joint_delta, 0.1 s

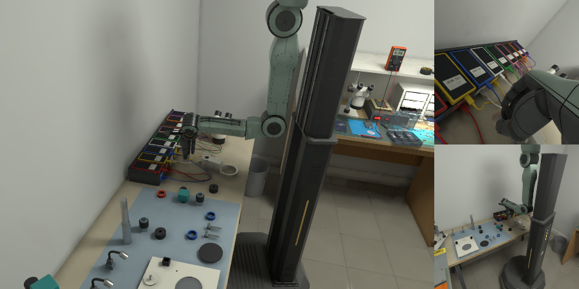R joints 8 -9 100 -37 -86 83, 411 -164 880, 0 0 -100, 1 -100 0, 28, tips 20 32 148, 27 78 150, 5 80 150, -16 73 146. Torso joints 835. Base. Camera 406 1177 1745, -9 -85 -52, -100 7 6

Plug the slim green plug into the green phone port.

R501501491499508505485t500511498i500493498m500496499 B500500500
